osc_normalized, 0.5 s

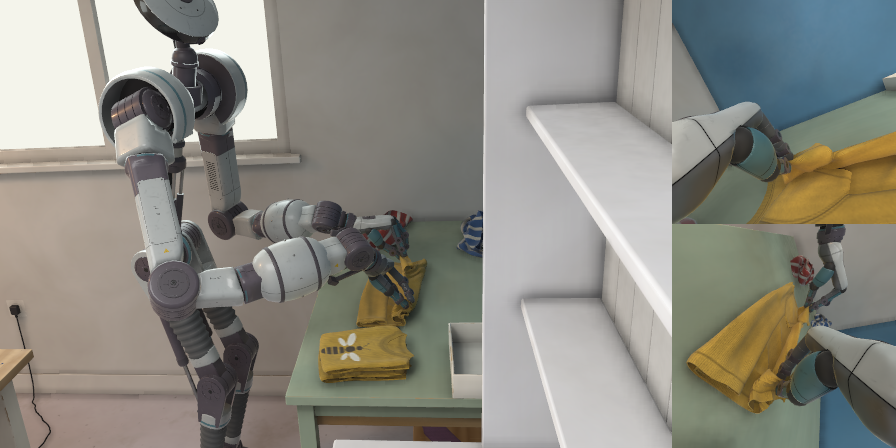R 661 -119 831, 57 3 -82, -10 99 -3, 0, tips 22 49 153, 31 68 155, 4 61 154. L 607 154 854, 57 3 -82, -78 -31 -55, 0, tips 19 -48 154, 30 -62 155, 6 -63 154. Base. Camera 970 -1756 1685, -27 90 -35, 96 26 -7

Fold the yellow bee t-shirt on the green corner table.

[-0.052, 0.000, -0.047, 0.002, -0.069, 0.006, 1.00, 0.000, 0.000, 0.000, 0.000, 0.000, 0.000, 0.000, 0.000, 0.000, -0.084, -0.006, -0.132, -0.051, -0.078, 0.076, 1.00, 0.000, 0.000, 0.000, 0.000, 0.000, 0.000, 0.000, 0.000, 0.000, 0.000, 0.000, 0.000]
